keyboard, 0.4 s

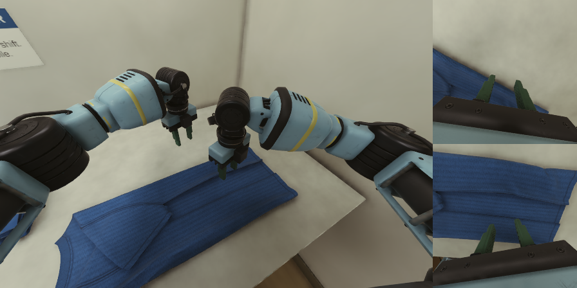R 36 373 284, 0 100 -1, 70 0 72, 41. L -120 376 429, 0 100 -1, 69 0 72, 42. Base. Head -6 43. Camera 487, 0 68 73, 100 0 0

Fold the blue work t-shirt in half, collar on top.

B 0 -20 -12.0
